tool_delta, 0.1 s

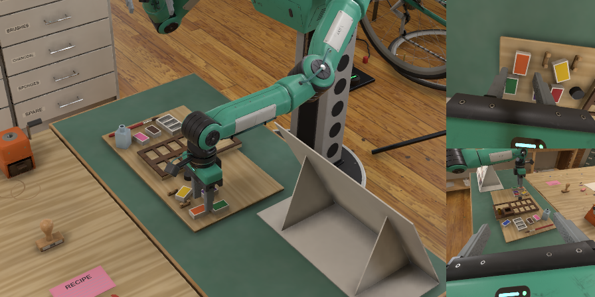R -208 900 1881, 24 31 -92, -93 -19 -31, 110. L -47 1120 1286, 0 100 1, -53 0 85, 44. Camera 1975, 0 60 80, 100 0 0

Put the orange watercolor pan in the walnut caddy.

R500500500500500500500 L500500503500500500500
